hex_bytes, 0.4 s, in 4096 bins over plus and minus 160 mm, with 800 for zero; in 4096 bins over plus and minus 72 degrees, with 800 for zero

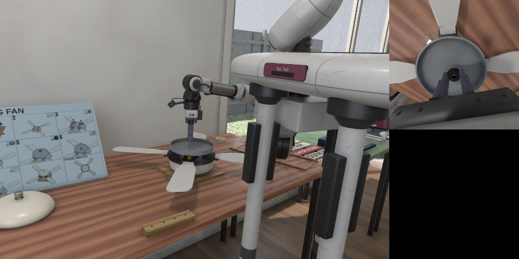R -5 334 1150, -1 100 1, -3 -1 100, 25. Base. Camera 490, 1 25 97, 100 -4 0

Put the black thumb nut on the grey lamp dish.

7B47AF85680080B79DDB3800800800
